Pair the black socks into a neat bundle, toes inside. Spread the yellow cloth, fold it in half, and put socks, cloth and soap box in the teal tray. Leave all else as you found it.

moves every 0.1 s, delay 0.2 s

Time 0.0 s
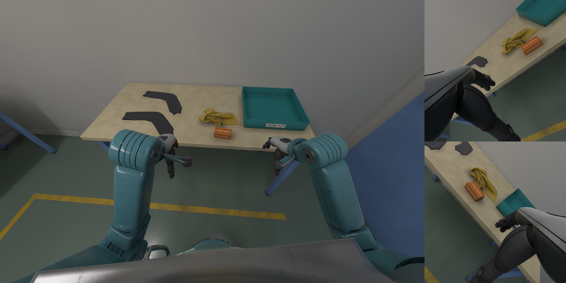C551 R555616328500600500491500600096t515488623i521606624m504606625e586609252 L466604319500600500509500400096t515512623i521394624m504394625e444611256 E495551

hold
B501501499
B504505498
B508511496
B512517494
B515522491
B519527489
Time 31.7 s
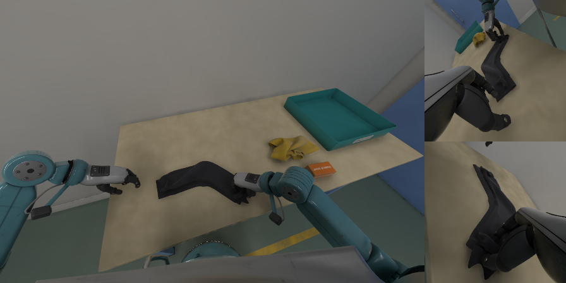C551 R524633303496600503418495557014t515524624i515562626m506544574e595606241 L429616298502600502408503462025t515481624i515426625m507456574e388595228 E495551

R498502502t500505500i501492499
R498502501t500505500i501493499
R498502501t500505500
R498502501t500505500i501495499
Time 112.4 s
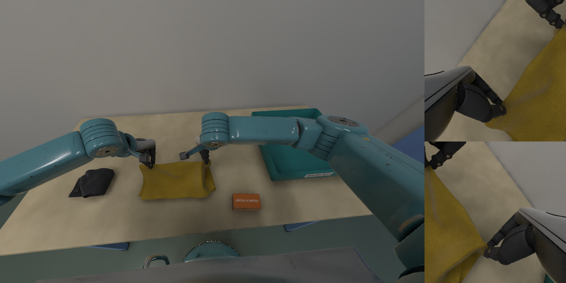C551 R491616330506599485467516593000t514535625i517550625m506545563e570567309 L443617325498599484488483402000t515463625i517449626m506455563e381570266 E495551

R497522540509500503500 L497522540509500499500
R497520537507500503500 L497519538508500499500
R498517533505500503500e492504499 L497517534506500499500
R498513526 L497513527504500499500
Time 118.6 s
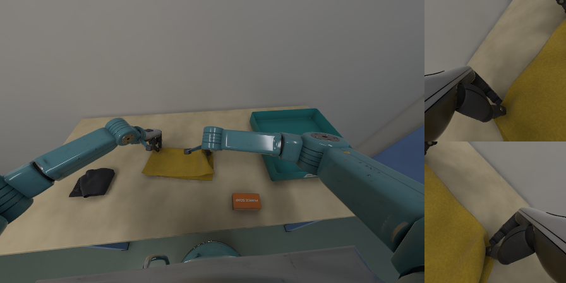C551 R493633348500600495491505600000t515538624i517554626m507544569e566575306 L436633353498600495474495404000t515464625i516448626m507456572e388574273 E495551

R499477495t505533483m500500497 L500477495i508537478m500500497
R499479496m500500497 L500480496m500500497
R500489498 L500489498m500500497
Rm500501498 Lm500500497
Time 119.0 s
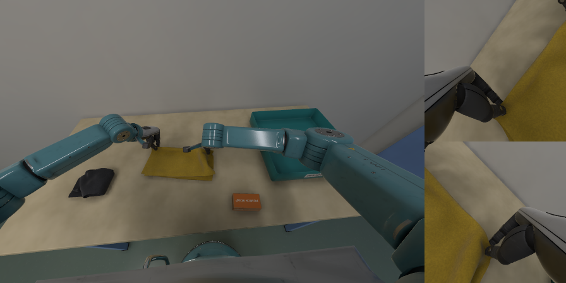C551 R493626345500600495491505600000t515538624i517554626m507544565e568571308 L436626351498600495474495404000t515463625i517448626m507456568e386571272 E495551

Lm500500497
hold
R500496499499500500500 L500496499499500500500m500499498
R500484496497499500500 L500484495497499501500
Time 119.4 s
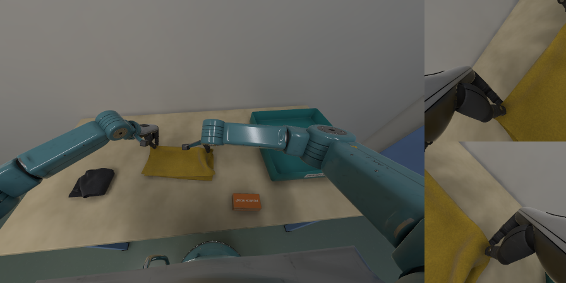C551 R494624345501600495491505600000t515538624i517554626m507545563e568571308 L436624350498600495474495404000t515463625i516448626m507456564e386571272 E495551

R501470493496498499500i508463478 L501470490496499501500
R501460490495497499500 L501460487495499501500e494480504
R501456489493497499500 L502456485494499501500e495478506
R501454489493497498500 L502454484493498502500e497478507
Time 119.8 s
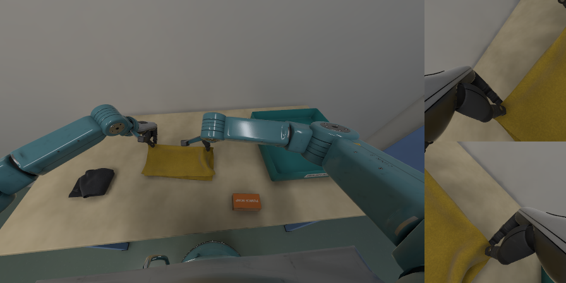C551 R494615343501600491489509599000t515538624i516554626m507545563e569566310 L436615347497600491475490404000t515463625i516448626m507455563e384566273 E495551

R502454489493496498500 L503455484492498502500
R505455488493496499500 L506454484493498501500
R511457488493497499500e506477505 L512457484493499501500
R521461488493497498500e516469504 L521461484493499502500
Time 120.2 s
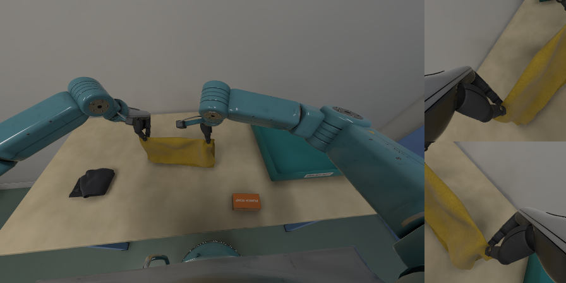C551 R495596338504598481484519597000t515538624i516553626m507545563e569557313 L437596340496598481478481404000t515463625i516448626m507455563e383557276 E495551

R529467489493497498500e527463500 L530467485493498502500
R538477491493497498500e536471494 L539476486493498501500
R544486493493497499500e540485489 L544486488493498501500
R547494494493497499500 L547495490492498502500e533486527
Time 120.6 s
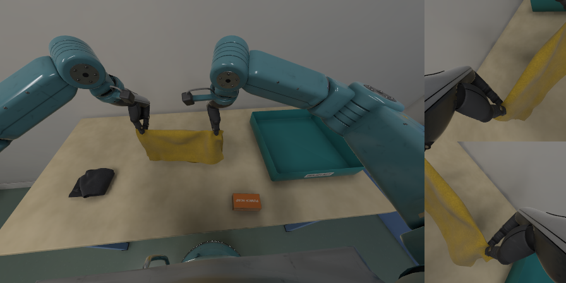C551 R505580332507596473481528594000t515538624i516553626m507545563e579544312 L447580333494596472481472406000t515464625i517448626m507455563e391551285 E495551

R548499496493497498500 L548499492493498502500e534480525
R548501496493496498500 L548500492493498501500e535479522
R548501496493496499500 L548501492493499501500e538486519
R548502497493497499500 L549502492494499501500e540486517
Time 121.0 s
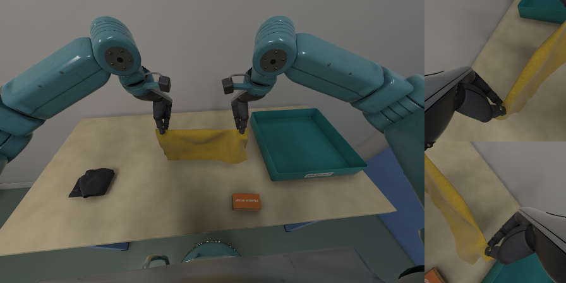C551 R525578329510593464477538590000t515538624i516553626m507545563e596543305 L467578329493592462484462409000t515464625i517448626m507455563e405544296 E495551

R548502497493497498500 L549502492495498501500e541486514
R548501496 L548501492497499500500e540483511
R546500496 L547501492498500500500e540484508
R544501495499500500500 L545501492e538491505
